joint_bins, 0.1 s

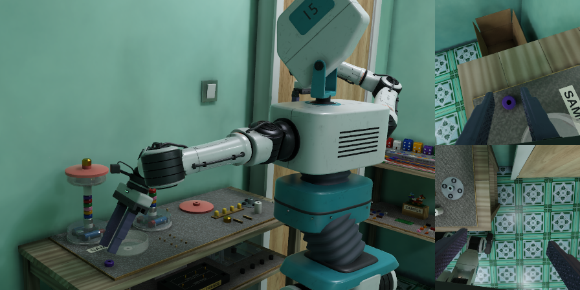R joints 122 59 -93 98 -70 111 -137, 420 -320 317, 0 0 -100, 0 -100 0, 128. L joints 106 99 -121 125 -127 94 -61, 293 559 68, 0 50 -87, 100 -1 0, 42. Torso joints 364. Base. Camera -855 1059 621, 78 -58 -21, -59 -81 3

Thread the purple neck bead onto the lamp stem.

128 128 128 128 128 128 128 255 127 128 127 128 127 127 129 84 128 128 128 128
